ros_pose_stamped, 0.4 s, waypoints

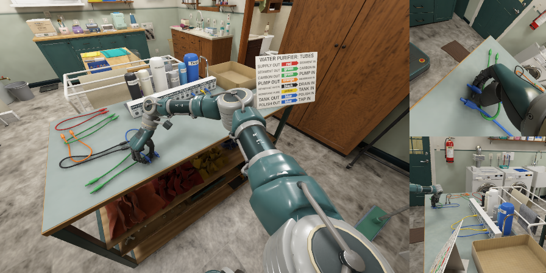R 592 -92 874, -6 -1 -100, -16 99 0, 15, tips 15 32 124, 24 63 126, 6 62 125, -10 40 66, -21 39 60. Base. Head -36 43. Camera 121 -52 1379, 59 -43 -68, -59 -81 0
pose: {position: {x: 0.5923, y: -0.0916, z: 0.8744}, orientation: {x: 0.080, y: -0.996, z: 0.000, w: 0.029}}
gripper: {position: 0.0151}
thumb: {thumb_x: 0.0153, thumb_y: 0.0324, thumb_z: 0.1242}
index: {index_x: 0.0236, index_y: 0.0627, index_z: 0.1255}
middle: {middle_x: 0.0063, middle_y: 0.0622, middle_z: 0.1246}
ring: {ring_x: -0.0101, ring_y: 0.0404, ring_z: 0.0659}
little: {little_x: -0.0214, little_y: 0.0392, little_z: 0.0596}
base: {forward: 0.0000, left: 0.0000, turn_left: 0.000}
head: {pan: -0.627, tilt: 0.749}

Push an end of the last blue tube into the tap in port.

pose: {position: {x: 0.5924, y: -0.0920, z: 0.8718}, orientation: {x: 0.080, y: -0.996, z: 0.001, w: 0.030}}
gripper: {position: 0.0000}
thumb: {thumb_x: 0.0154, thumb_y: 0.0347, thumb_z: 0.1245}
index: {index_x: 0.0236, index_y: 0.0574, index_z: 0.1255}
middle: {middle_x: 0.0063, middle_y: 0.0580, middle_z: 0.1256}
ring: {ring_x: -0.0106, ring_y: 0.0404, ring_z: 0.0660}
little: {little_x: -0.0211, little_y: 0.0396, little_z: 0.0589}
base: {forward: 0.0001, left: -0.0001, turn_left: 0.000}
